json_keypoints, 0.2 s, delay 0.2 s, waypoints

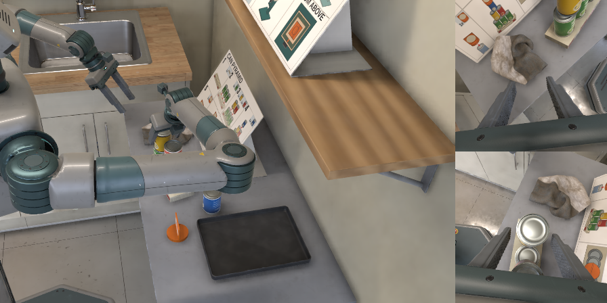R 518 122 152, 1 50 -87, 100 -2 0, 78. L 474 354 150, 44 -28 -86, -74 -65 -17, 60. Base. Camera 7 -1086 1225, 40 64 -65, 87 -49 6
{"right": {"points": [516.8, 62.0, 256.5, 468.7, 123.0, 152.7, 566.8, 120.8, 152.3]}, "left": {"points": [422.3, 387.2, 252.5, 444.9, 328.3, 142.9, 504.0, 379.8, 156.3]}, "base": [0.0, 0.0, 0.000]}

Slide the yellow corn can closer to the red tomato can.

{"right": {"points": [516.4, 78.5, 257.1, 468.8, 140.1, 153.4, 566.9, 137.5, 153.3]}, "left": {"points": [422.2, 386.4, 253.1, 444.9, 327.6, 143.5, 504.0, 379.1, 157.0]}, "base": [0.3, 0.1, 0.001]}
